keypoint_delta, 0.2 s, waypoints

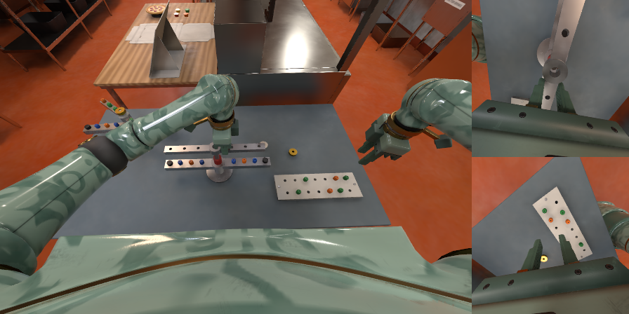R 392 427 260, 0 100 0, -31 0 -95, 34. L -36 445 302, 1 100 0, -4 0 100, 23. Base. Camera 616, 0 86 51, 100 0 0

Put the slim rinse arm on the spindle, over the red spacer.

R500500500 L501513500499501477497501523 B500500500
